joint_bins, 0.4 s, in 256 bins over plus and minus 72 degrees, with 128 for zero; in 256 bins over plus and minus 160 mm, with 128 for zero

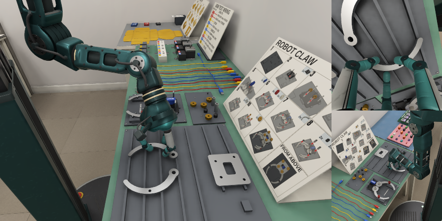R joints 48 -15 102 -30 -58 -130, 218 -224 21, 0 0 -100, -2 100 0, 40, tips 0 -28 153, 25 14 153, -25 14 153. Torso joints 811. Base. Camera 17 -581 446, 43 69 -58, 84 -54 -2

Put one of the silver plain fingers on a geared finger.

128 128 127 128 129 129 68 128 128 128 128 128 128 128 128 128 128 128 128 128
